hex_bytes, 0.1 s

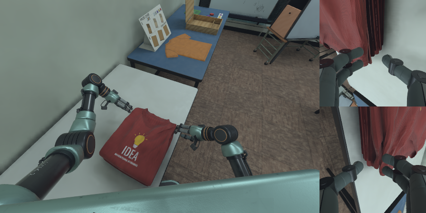R 109 622 270, -60 73 33, -66 -68 31, 30, tips 0 -24 146, 12 23 147, -12 23 147. L -193 622 424, 60 79 -14, -67 58 46, 30, tips 0 24 146, 12 -23 147, -12 -23 147. Base. Head -6 54. Camera 710, 0 81 58, 100 0 0

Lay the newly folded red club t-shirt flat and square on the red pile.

80B8207D0810802804B8C8007ED80080082480180080F8007FD7EF7CD7E67EA802B968008128008007EE800800800800800800800800800
